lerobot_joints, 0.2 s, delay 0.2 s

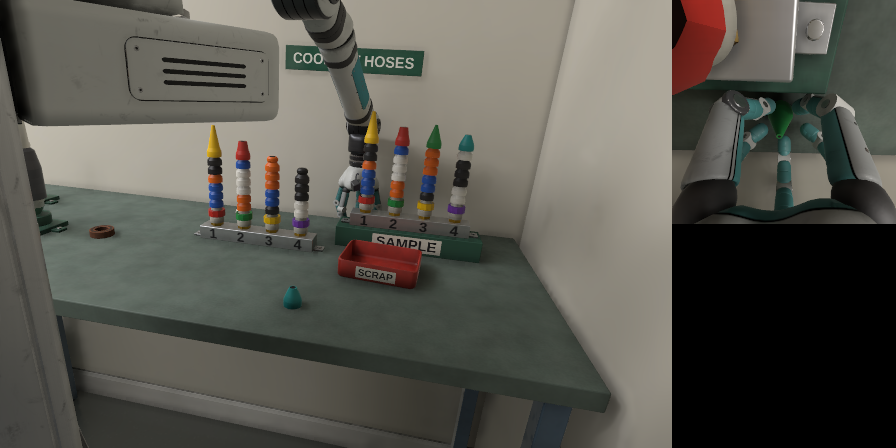R joints -21 83 49 0 49 -51, 695 242 885, -2 -1 -100, 31 95 -2, 44, tips 0 -30 147, 27 -8 146, 17 24 146, -18 24 146, -28 -9 146. Torso joints 911. Base. Camera -84 -428 1231, 68 65 -33, 70 -71 6
{"j1.pos": -20.9, "j2.pos": 83.4, "j3.pos": 48.6, "j4.pos": -0.2, "j5.pos": 49.1, "j6.pos": -50.8, "grip.pos": 28, "thumb_x.pos": 0.0, "thumb_y.pos": -29.9, "thumb_z.pos": 146.5, "index_x.pos": 27.1, "index_y.pos": -7.9, "index_z.pos": 146.5, "middle_x.pos": 17.4, "middle_y.pos": 24.4, "middle_z.pos": 146.5, "ring_x.pos": -17.6, "ring_y.pos": 24.5, "ring_z.pos": 146.2, "little_x.pos": -28.4, "little_y.pos": -9.0, "little_z.pos": 146.3, "t1.pos": 911.0, "forward.pos": 0.0, "left.pos": 0.0, "turn_left.pos": 0.0}

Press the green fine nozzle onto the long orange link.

{"j1.pos": -22.4, "j2.pos": 83.4, "j3.pos": 48.6, "j4.pos": 0.2, "j5.pos": 48.0, "j6.pos": -56.1, "grip.pos": 24, "thumb_x.pos": 0.0, "thumb_y.pos": -28.9, "thumb_z.pos": 146.5, "index_x.pos": 25.6, "index_y.pos": -8.3, "index_z.pos": 146.5, "middle_x.pos": 16.9, "middle_y.pos": 23.4, "middle_z.pos": 146.6, "ring_x.pos": -17.1, "ring_y.pos": 24.3, "ring_z.pos": 146.4, "little_x.pos": -28.1, "little_y.pos": -8.8, "little_z.pos": 146.4, "t1.pos": 911.4, "forward.pos": 0.0, "left.pos": 0.0, "turn_left.pos": 0.0}
